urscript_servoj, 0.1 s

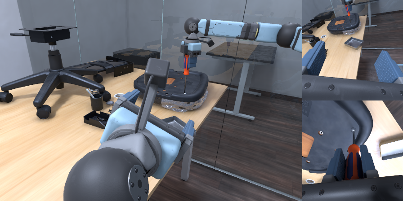R joints 96 56 -93 77 92 -94 -33, 674 -500 231, -2 -1 -100, -81 59 1, 29. L joints 24 23 -2 127 -86 72 -50, 480 181 320, 21 -97 -7, -91 -17 -38, 94. Torso joints 193. Camera 338 455 492, 45 -79 -42, -86 -50 2
servoj([1.6734, 0.9836, -1.6194, 1.3518, 1.6135, -1.6425, -0.5744]) # right
rq_move(176) # right
servoj([0.4144, 0.4055, -0.0378, 2.2230, -1.4945, 1.2540, -0.8688]) # left
rq_move(0) # left
set_torso([0.193])

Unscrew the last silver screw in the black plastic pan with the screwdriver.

servoj([1.6761, 0.9772, -1.6341, 1.3379, 1.6104, -1.6185, -1.0103]) # right
rq_move(201) # right
servoj([0.4187, 0.4059, -0.0413, 2.2214, -1.4962, 1.2534, -0.8647]) # left
set_torso([0.191])
